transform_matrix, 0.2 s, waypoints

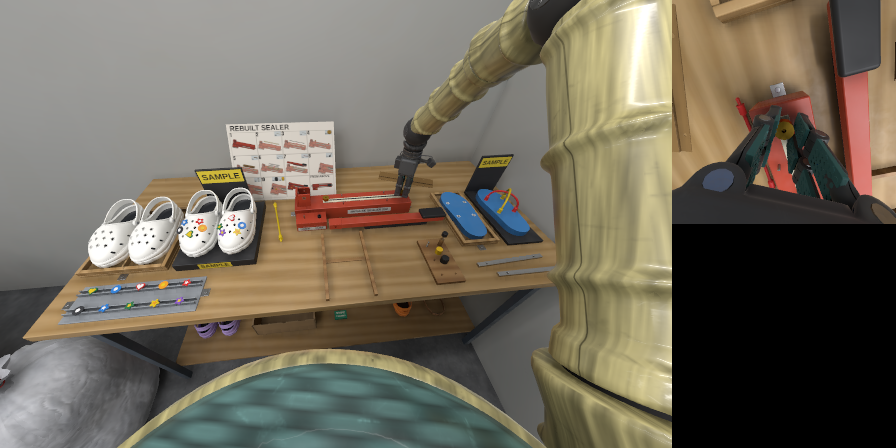R 856 -201 84, 0 0 -100, -93 36 0, 20. Base. Camera 132 5 610, 70 5 -71, 7 -100 0
matrix: -0.362 -0.932 0.001 0.856 -0.932 0.362 -0.002 -0.201 0.001 -0.001 -1.000 0.084; gripper: 0.020
base: 0.000 0.000 0.000

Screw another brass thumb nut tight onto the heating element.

matrix: -0.501 -0.865 0.001 0.856 -0.865 0.501 0.000 -0.198 0.000 -0.001 -1.000 0.085; gripper: 0.030
